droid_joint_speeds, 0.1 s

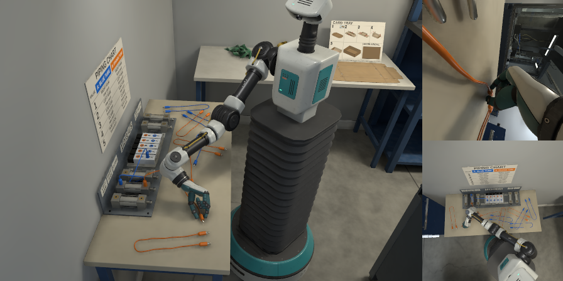R joints 51 -7 37 56 -92 -161, 576 43 871, 44 67 -60, -84 55 0, 8, tips 14 32 125, 15 65 126, 6 43 74, -10 40 66, -21 39 60. Torso joints 399. Base. Camera 1092 661 1864, -53 -58 -61, -75 66 2

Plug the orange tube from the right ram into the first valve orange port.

[0.00, 0.00, 0.00, 0.00, 0.00, 0.00, 1.00, -0.004, 0.011, 0.000, 0.001, -0.017, -0.002, 0.000, 0.000, 0.000, 0.000, 0.000, 0.000, 0.000, 0.000, 0.000, 0.000, 0.000, 0.000, 0.00]
